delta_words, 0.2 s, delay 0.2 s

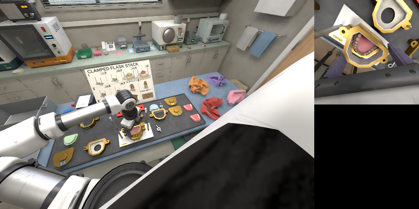R -124 520 292, -1 100 2, 34 -2 94, 99. Base. Camera 610, 0 75 66, 100 0 0

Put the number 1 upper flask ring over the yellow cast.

R right 1 down 4 tipaway 0 close 12
